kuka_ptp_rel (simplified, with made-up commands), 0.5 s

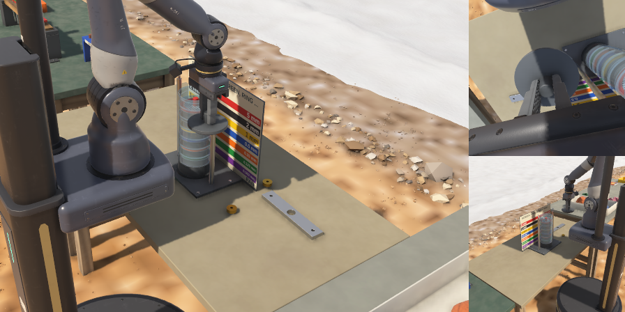R joints 8 3 126 0 51 -8, 290 -34 303, 1 -1 -100, -1 100 -1, 21. Torso joints 580. Base. Camera -413 -1075 975, 51 67 -53, 81 -58 5

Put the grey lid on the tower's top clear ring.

PTP_REL {A1 -22.93, A2 -1.80, A3 -9.68, A4 -0.22, A5 11.44, A6 23.07}
GRIP(9.8)
